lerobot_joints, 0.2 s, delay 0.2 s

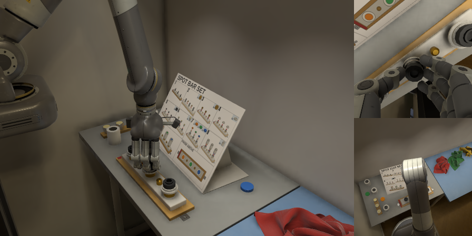R joints -1 39 -23 133 50 20 49, 405 -133 89, 0 0 -100, -59 -81 0, 33, tips 0 -27 176, 30 21 177, 0 30 179, -30 21 177. Torso joints 868. Camera 76 -922 664, 43 78 -45, 87 -49 -2
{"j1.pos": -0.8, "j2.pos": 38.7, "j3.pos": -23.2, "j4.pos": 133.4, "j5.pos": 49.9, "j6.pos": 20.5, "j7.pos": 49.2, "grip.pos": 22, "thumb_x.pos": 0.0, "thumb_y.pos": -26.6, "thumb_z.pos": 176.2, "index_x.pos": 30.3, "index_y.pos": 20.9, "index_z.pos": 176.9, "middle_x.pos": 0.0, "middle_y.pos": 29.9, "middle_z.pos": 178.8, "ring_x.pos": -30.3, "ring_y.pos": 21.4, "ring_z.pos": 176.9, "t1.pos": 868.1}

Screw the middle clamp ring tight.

{"j1.pos": -12.3, "j2.pos": 43.1, "j3.pos": -35.8, "j4.pos": 133.4, "j5.pos": 62.4, "j6.pos": 29.4, "j7.pos": 87.6, "grip.pos": 12, "thumb_x.pos": 0.0, "thumb_y.pos": -17.7, "thumb_z.pos": 173.2, "index_x.pos": 30.3, "index_y.pos": 20.5, "index_z.pos": 176.8, "middle_x.pos": 0.0, "middle_y.pos": 18.9, "middle_z.pos": 175.8, "ring_x.pos": -30.3, "ring_y.pos": 20.7, "ring_z.pos": 177.1, "t1.pos": 868.1}
